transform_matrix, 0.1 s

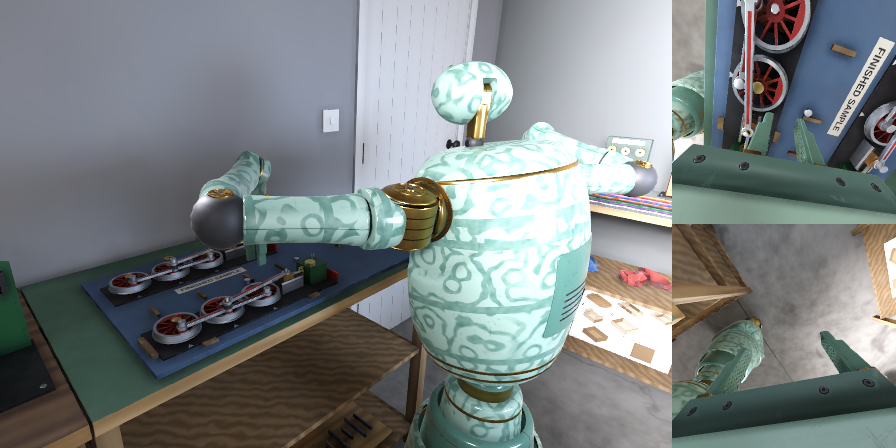R 169 -530 132, 2 -2 -100, -27 -96 1, 98. L 454 320 100, 0 0 -100, 100 7 0, 30. Base. Camera -324 817 508, 67 -66 -33, -70 -72 1
right matrix: 0.963 -0.267 0.016 0.169 -0.267 -0.964 -0.020 -0.530 0.021 0.015 -1.000 0.132; gripper: 0.098
left matrix: -0.067 0.998 -0.005 0.454 0.998 0.067 -0.002 0.320 -0.002 -0.005 -1.000 0.100; gripper: 0.030
base: 0.000 0.000 0.000

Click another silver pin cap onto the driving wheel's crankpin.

right matrix: 0.963 -0.267 0.016 0.169 -0.267 -0.964 -0.019 -0.530 0.021 0.014 -1.000 0.132
left matrix: 0.002 1.000 0.002 0.493 1.000 -0.002 0.003 0.322 0.003 0.002 -1.000 0.078
